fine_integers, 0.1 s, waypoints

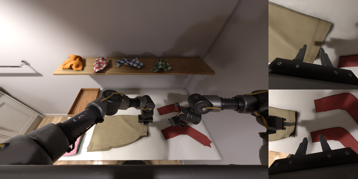R 388 -270 972, 25 10 -96, 35 -94 -1, 40. L 424 -86 845, 0 0 -100, 1 -100 0, 45. Base. Head 0 48. Camera 129 -1 1609, 67 0 -74, 0 -100 0
38848,-26974,97180,-30122,-5345,-4039,4033,42428,-8641,84547,-31384,-109,39,4486,0,0,0,-11,8394

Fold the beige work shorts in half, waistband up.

38841,-26956,97196,-30141,-5390,-4123,4033,42628,-8841,84347,-31404,43,-61,4486,0,2,-5,12,8384
